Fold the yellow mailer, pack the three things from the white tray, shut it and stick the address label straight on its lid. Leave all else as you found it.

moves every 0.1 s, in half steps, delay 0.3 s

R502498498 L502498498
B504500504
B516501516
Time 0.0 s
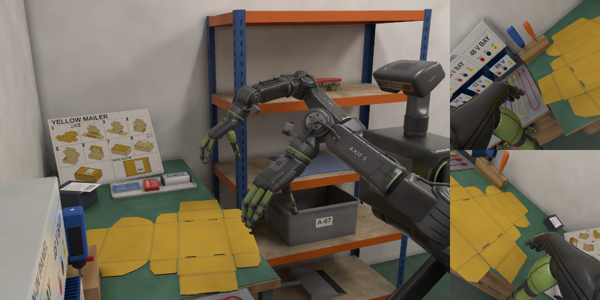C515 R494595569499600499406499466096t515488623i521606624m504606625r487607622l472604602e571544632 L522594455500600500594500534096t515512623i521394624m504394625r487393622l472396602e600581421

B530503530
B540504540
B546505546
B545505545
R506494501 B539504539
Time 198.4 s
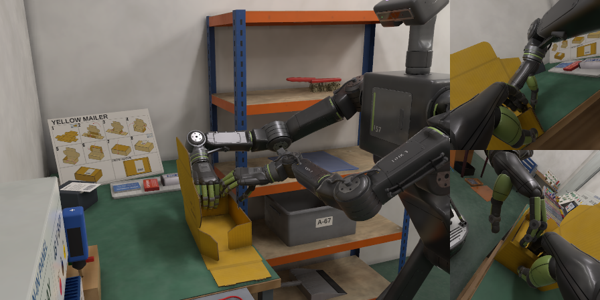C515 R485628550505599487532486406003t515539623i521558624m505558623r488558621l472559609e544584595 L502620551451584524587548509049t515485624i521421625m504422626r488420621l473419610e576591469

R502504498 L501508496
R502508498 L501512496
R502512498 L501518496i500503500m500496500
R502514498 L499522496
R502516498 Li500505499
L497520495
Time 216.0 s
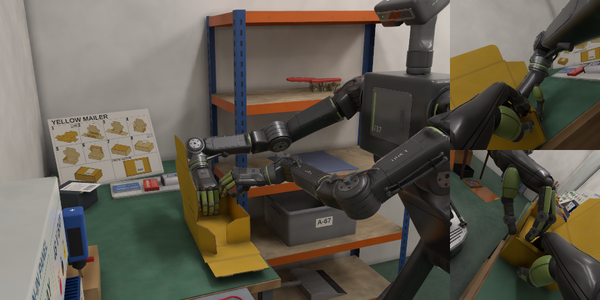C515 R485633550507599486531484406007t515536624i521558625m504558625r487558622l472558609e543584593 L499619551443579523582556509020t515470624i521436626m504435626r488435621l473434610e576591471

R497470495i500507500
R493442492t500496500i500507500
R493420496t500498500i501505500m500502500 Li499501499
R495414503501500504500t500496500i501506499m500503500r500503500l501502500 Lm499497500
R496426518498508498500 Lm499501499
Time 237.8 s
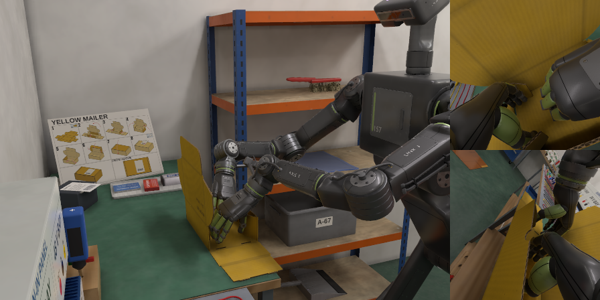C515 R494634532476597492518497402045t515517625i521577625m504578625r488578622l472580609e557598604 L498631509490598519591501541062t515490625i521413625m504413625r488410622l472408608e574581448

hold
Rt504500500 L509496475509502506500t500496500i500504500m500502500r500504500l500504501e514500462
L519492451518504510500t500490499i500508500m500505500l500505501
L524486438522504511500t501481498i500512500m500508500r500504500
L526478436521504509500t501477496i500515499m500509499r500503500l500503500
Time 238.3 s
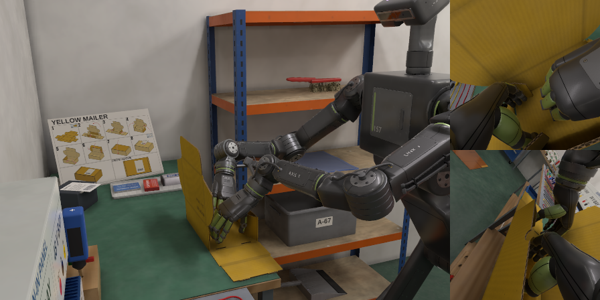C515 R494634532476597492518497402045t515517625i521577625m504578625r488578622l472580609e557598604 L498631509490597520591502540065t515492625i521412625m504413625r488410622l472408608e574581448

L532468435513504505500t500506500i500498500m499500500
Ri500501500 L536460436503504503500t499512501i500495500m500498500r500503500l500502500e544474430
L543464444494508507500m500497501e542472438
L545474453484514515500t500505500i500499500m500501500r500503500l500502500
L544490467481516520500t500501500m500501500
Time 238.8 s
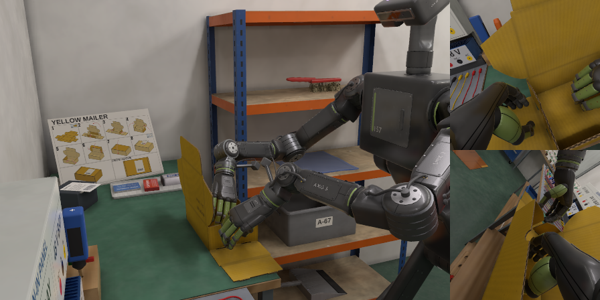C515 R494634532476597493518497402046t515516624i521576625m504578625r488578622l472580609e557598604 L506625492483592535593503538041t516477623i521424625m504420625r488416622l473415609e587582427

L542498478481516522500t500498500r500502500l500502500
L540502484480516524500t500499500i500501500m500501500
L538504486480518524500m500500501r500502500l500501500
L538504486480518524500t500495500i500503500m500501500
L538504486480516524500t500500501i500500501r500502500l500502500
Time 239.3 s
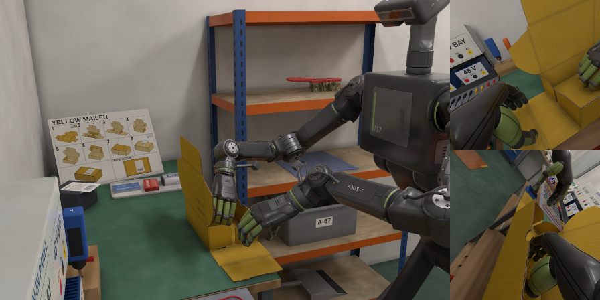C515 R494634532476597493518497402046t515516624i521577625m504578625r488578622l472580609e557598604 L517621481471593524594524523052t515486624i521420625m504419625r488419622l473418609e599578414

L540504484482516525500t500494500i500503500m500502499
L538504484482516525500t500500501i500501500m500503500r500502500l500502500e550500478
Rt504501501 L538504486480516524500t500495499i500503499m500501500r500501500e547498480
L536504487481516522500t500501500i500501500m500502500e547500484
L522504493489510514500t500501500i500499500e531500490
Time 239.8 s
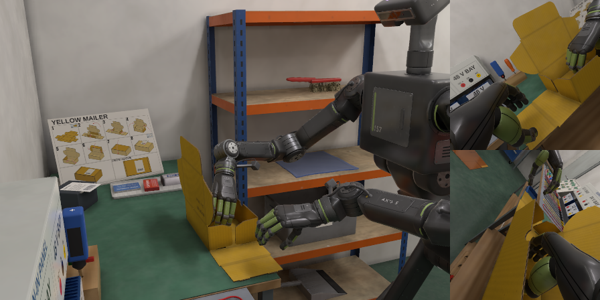C515 R494634532476597493518497402046t515516624i521577625m504578625r488578622l472580609e557598604 L528622476450586512586550499045t515482624i521423625m504421625r488422622l473420609e616581406

Rt504502501 Li500499500m500501500
hold
Rt504502500 L500498502
hold
Le517520506
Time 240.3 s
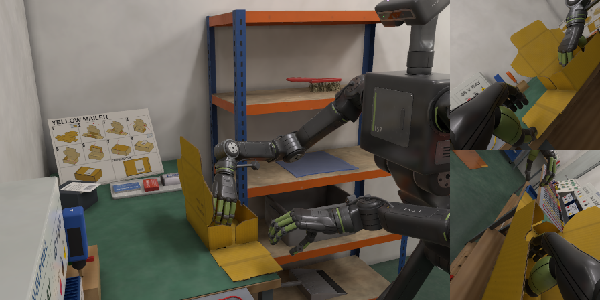C515 R494634532476597493518497402047t515516625i521577625m504578625r488578622l472580609e557598604 L532623473442581509580559488045t515483625i521423625m504423625r488422622l473420609e622581404

Rt504502500 Le534540514
R503516503 Le539546519
Le538546523
L500500500e538546525
Le537548528
Le537548535
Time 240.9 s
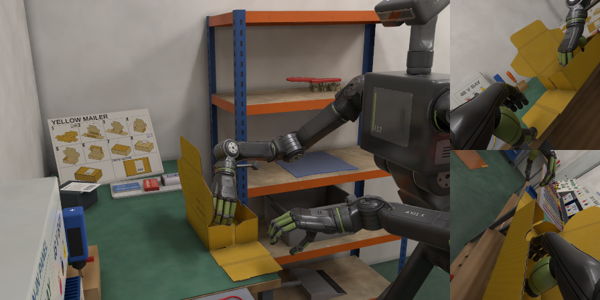C515 R494634532476597493518497402046t515516624i521577625m504578625r488578622l472580609e557598604 L533622474442581509580559488045t515483625i521423625m504423625r488422622l473420609e628587407

Le537546539
Le534546542
Le533546546
Le530544550
Le527542553
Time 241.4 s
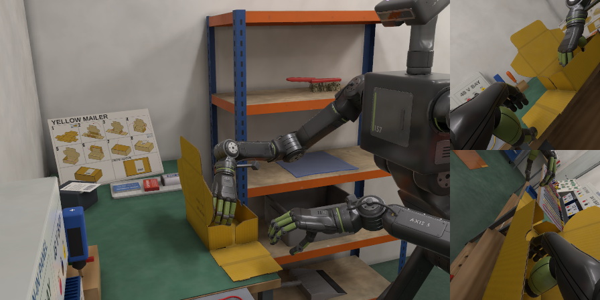C515 R494634532476597493518497402046t515516624i521577625m504578625r488578622l472580609e557597604 L533623473442581509580559488045t515483625i521423625m504423625r488422622l473420609e638600415

Le526540557
Le524538560
Le521536564
Le514526550
hold
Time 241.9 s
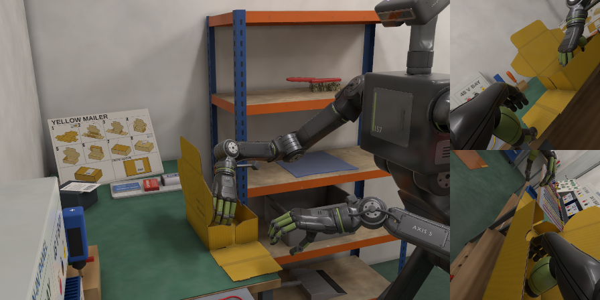C515 R494634532476597493518497402046t515516624i521577625m504578625r488578622l472580609e557598604 L533623474442581509580559489045t515483625i521423625m504423625r488422622l473420609e646612429

Rt504502500
hold
hold
L500528502498502500500
L498558502
L498568502500500502500
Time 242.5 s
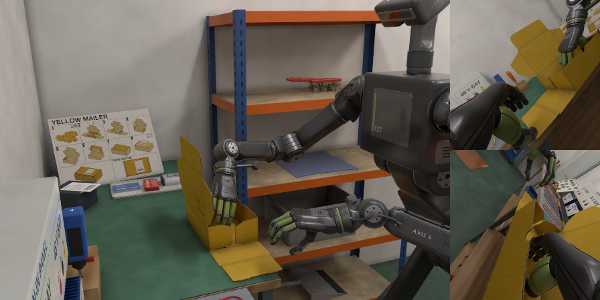C515 R494634532476597493518497402046t515516624i521577625m504578625r488578622l472580609e557598604 L533623474442581509580559489045t515483625i521423625m504423625r488422622l473420609e649617439

L497562503
L486538499
L471512494
L465498492
L464492494500502500500
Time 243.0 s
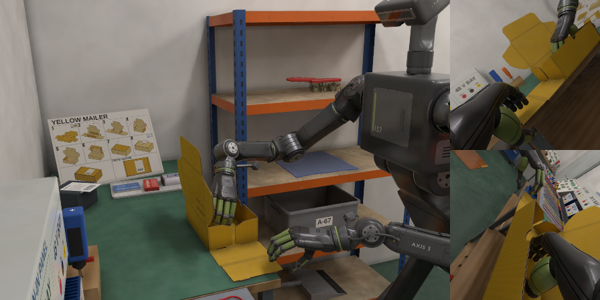C515 R494634532476597492518497402046t515516624i521577625m504578625r488578622l472580609e557598604 L532636474441580508579560488045t515483625i521423625m504423625r488422622l473420609e651618443

L469466499498508498500
Rt504502501 L476436505499516494500
L477424513499520494500
L473426521497522493500
L471432529497526493500
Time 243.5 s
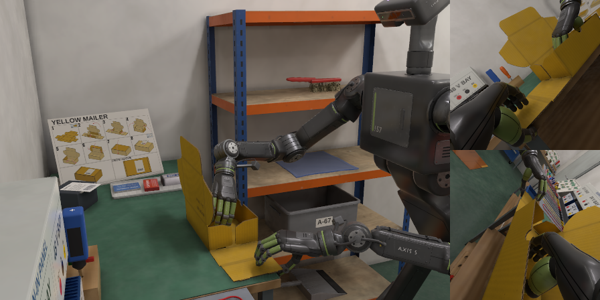C515 R494634532476597492518497402046t515517624i521577625m504578625r488578622l472580609e557598604 L523633473442581511580558484046t515484625i521423625m504423625r488422622l473420609e639615434

L472438537497530493500
Rt506502500 L473450539499532494500t500498499
L475460538499532494500
L475466538499534496500t500497499
Rt507502500 L477470540499534496500
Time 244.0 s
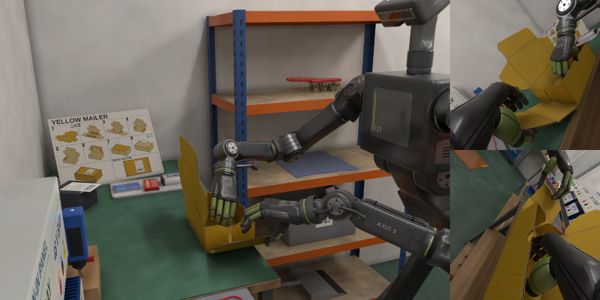C515 R494634532476597493518497402046t514516625i521577625m504578625r488578622l472580609e556598604 L516616480451585520577553466047t515485625i521423625m504423625r488422622l473420609e622604422

L478476542497532495500t500497500
L478482546497532495500
L478486546498532498500
Rt508502500 L480492547498532498500
Ri500499500 L482498547497534497500
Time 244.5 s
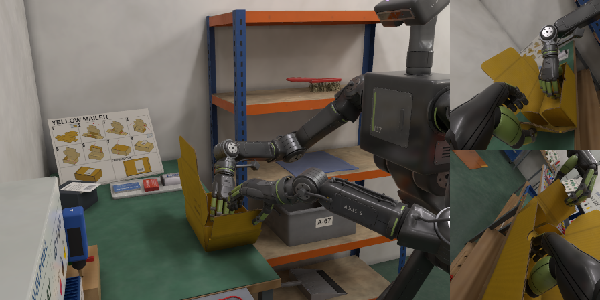C515 R494634532476597492518497402046t514516624i521577625m504578625r488578622l472580609e557598604 L510608491463587531565549442046t515484624i521423625m504423625r488422622l473420609e604589418

L482502543497532497500
L488500528498518498500
L496498509500506500500
Lt500499500
Rt508501501 Lt500499501
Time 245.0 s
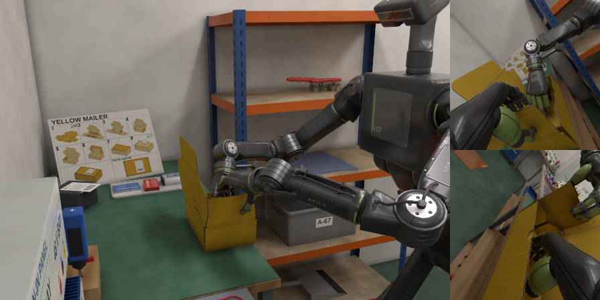C515 R494634532476597492518497402046t514516624i521577625m504578625r488578622l472580609e557598604 L505606503477589538546545423045t515483624i521423625m504423625r488422622l473420609e589585427

hold
L499498504t501501501i500498500m500498500r500498500l500498500
L491496512502506500500t501502500
Rt509502500 L485496521504512501500t501504500i500497500m500497500r500497500l500497500
Ri500501500 L485498523503512503500
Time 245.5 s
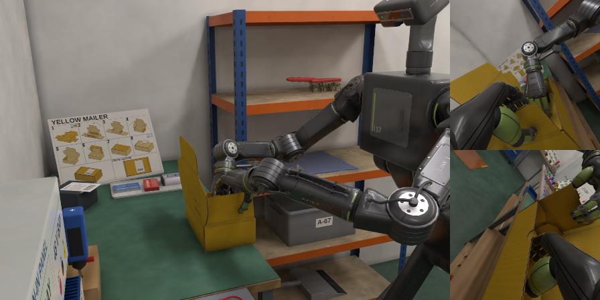C515 R494634532476597492518497402046t514516624i521577625m504578625r488578622l472580609e557598604 L504606504478589539543545422045t515483625i521423625m504423625r488422622l473420609e588585429

L487502524503508503500t499499499i500500501m500500501r500500499l499500500
L491512521505502503500i500501500m500501500r500501500l500501500
Rt509501500 L495518513505500503500t497497500m500501500r500506500l500506500
L498520508t498489499i500505499m500503499r500504500l500504500
L500520502t498489500i500505500r500505500l500505500
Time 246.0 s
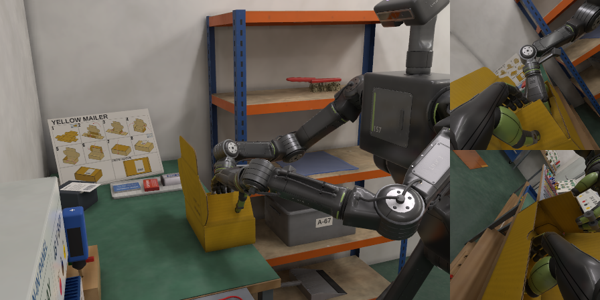C515 R494634532476597492518497402046t514517624i521577625m504578625r488578622l472580609e557598604 L501606509480588543537547420056t518491625i521420625m504420625r488419622l473417609e583585435

L500520498498500500500t498488499i500505500m500503500r500503500l500503500
L500516498494500499500t499489499i500506500m500504500r500505500l500505500
Rt510501500 L502514498492500498500t499490498i500506499m500505499r500505500l500505500
L502510498491500496500t499490498i500507499m500506499r500505500l500505500
Rt510501501 L502508498489500495500t500491498i500507499m500506499r500505500l500505500
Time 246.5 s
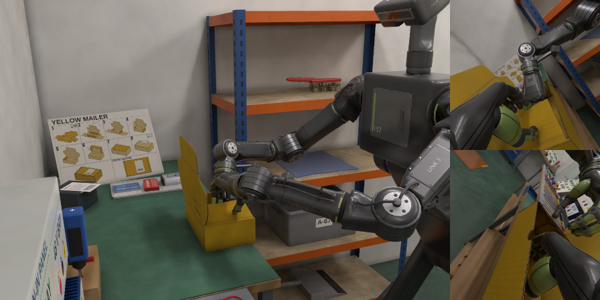C515 R494634532476597492518497402046t514517624i521577625m504578625r488578622l472580609e557598604 L500610511480587544536549421041t517481624i521426625m504424625r488426621l473424609e583588437

L502508498487500495500t500492499i500506499m500505500r500504500l500504500
L502506498487500493500t500493499i500506499m500505500r500504500l500504500
L502504498489500495500t500493499i500505499m500505500r500504500l500504500
Lt500492498i500506499m500505499r500504500l500504500
Lt501492498i500505499m500505499r500503500
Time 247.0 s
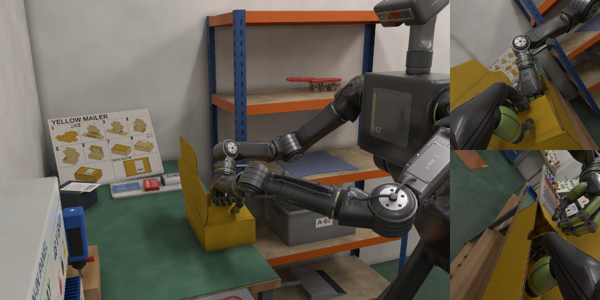C515 R494634532476597492518497402046t515516624i521577625m504578625r488578622l472580609e557598604 L500613509483592535538539416018t516467621i521436624m504432624r488433621l473431609e582585437

Lt501493498i499506499m500505499
Lt501494498i499505499
Lt500494498i500506499m500504500
Rt509501500 Lt501493498i500506499m500504500
L502498498491500496500t500496499i500504499m500502500
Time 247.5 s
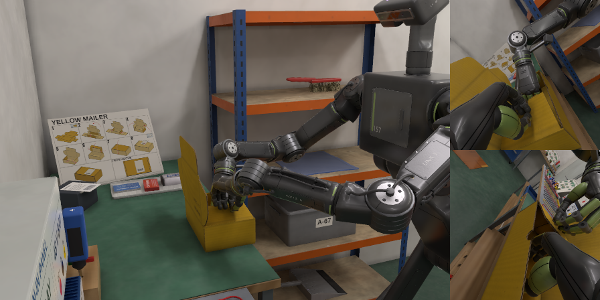C515 R494634532476597492518497402046t515517625i521577625m504578625r488578622l472580609e557598604 L500614509485594531539534414000t517456619i521443622m504439623r488438621l473436609e580583437

Rt509500500 L502496498478500489500t500504502i500499500m500498501r500499500l500499500
L502496498470500485500t499517505i500491502m500490502r500495500l500495500
L501496496470500487500m500492502r500497500l500497500
Rt509500500 L503496495475500491500t499519503i500485502m500489501r500492500l500492500
L503496495485498495500t499508501m500496500r500497500l500497500
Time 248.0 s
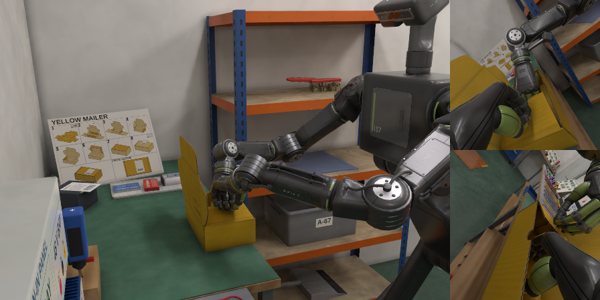C515 R494634532476597492518497402046t515517624i521577625m504578625r488578622l472580609e557598604 L501613509491597521540523411000t516456620i521443623m504442623r488438621l473436609e576577439

L504498493t500511500i500483500m500491500r500491500l500491500
L504500493500500500500t500504500i500489500m500497500r500497500l500498500e501494494
L504502491502500500500t500510500i500484499m500491500r500491500l500491500
L504502491504500501500t500502500i500492500m500497500r500497500l500497500
L506504491509500504500t500509500i500487499m500491500r500491500l500492500
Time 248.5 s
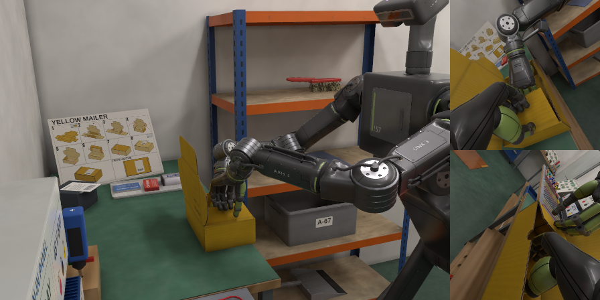C515 R494634532476597492518497402046t515517624i521577625m504578625r488578622l472580609e557598604 L501613507497600505542506409031t515475624i521428625m504431625r488430622l473428610e574573440

L506506491513502507500t500503500i500495500m500497500r500497500l500496500
L506510491519500508500t500510500i500489499m500491500r500491500l500492500
L504512491526500512500t500503500i500498500m500498500r500498500l500497500
L504514493530500513500t500505501i500503501m500494501r500496500l500496499
Rt510500500 L502514498530500513500t500498500i500505501m500499501r500501500l500499499
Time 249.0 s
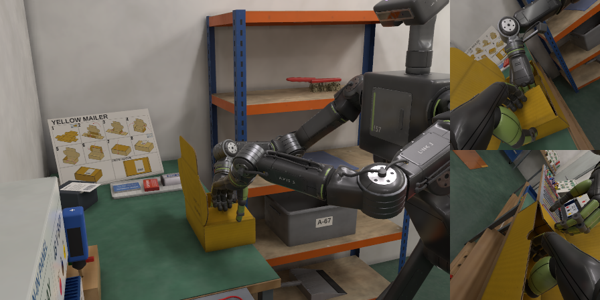C515 R494634532476597492518497402046t515517624i521577625m504578625r488578622l472580609e557597604 L502614504494599512541513410054t515485624i521412624m504420625r488420622l473418610e577575436

L501514504524500511500i500508501m500501501r500502500l500502500
L500510508517500508500i500506500m500502500l500503500
L500504510i500506500
Lt500497500i500501500m500501500
L500500502500500500500t500499500i500502500m500500501
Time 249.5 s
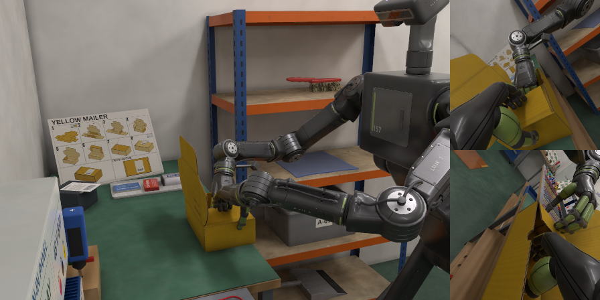C515 R494634532476597492518497402046t515516624i521577625m504578625r488578622l472580609e557597604 L502617504482591538538542417056t515488624i521415625m504418625r488418622l473415609e586588434

Rt510500501i500499500 Lt500499500
hold
Lm500499500
L502500502498500500500
L499502506487500495500
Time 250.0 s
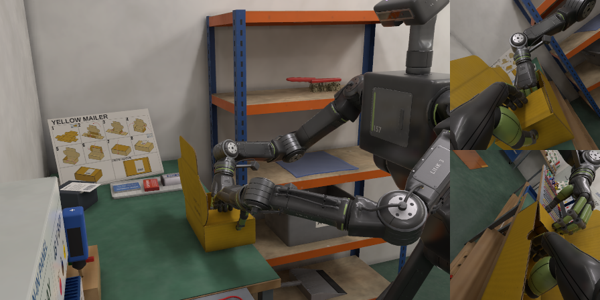C515 R494634532476597492518497402046t515516624i521577625m504578625r488578622l472580609e557597604 L502618505482590540537544418054t515488624i521419625m504419626r488419622l473416609e586589435

Rt509500500 L498506510476500489500t500498500m500501500r500505500l500505500
Rt509501500 L498512510470500485500t500494500i500503500m500502500r500506500l500506500
L498516508468500487500t500492500i500504500m500503500
L499520506470500487500t501491500i500504500r500503500l500503500
Rm499500500 L499524504472500488500t501490499i500504500m500503500r500502500e470470524
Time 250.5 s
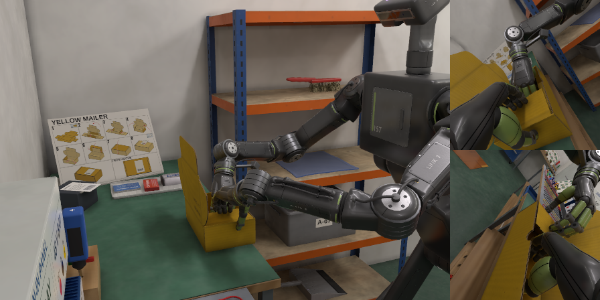C515 R494634532476597492518497402046t515516624i521577625m504578625r488578622l472580609e557597604 L502619506487595528539531414054t515488624i521419625m504419625r488421622l473419609e583585436

L502524500478500489500t501490499i500504500m500503500r500503500l500503500
Ri500501500 L503524497485500493500t500493499i500502500m500502500
L505522497491500496500t500494500i500502500m500503500r500503500l500503500
L505518495495500497500t500493500i500503500m500504500r500502500l500503500
L506516493497500497500
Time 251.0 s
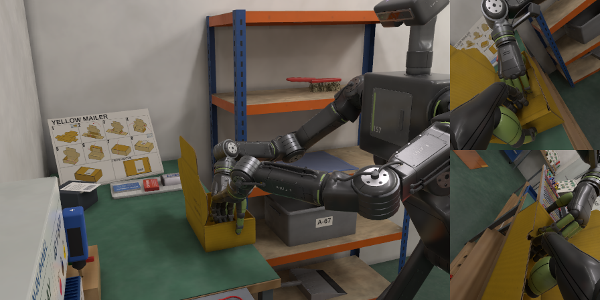C515 R494634532476597492518497402045t515516624i521577625m504577625r488578622l472580609e556598604 L502625505498600504542505409043t515482624i521426625m504423625r488426622l473424609e575577441

Rt508500501 L506516493t501494499i500503500m500504500r500502500l500503500
L506514493t501493499i500504500m500504500r500503499l499504500
L504512491t501493498i500505499m500504499
L504510491498500500500t500493499i500505499m500504499r500503499l500503500
L506508491t500493499i500505499m500505499l500503500
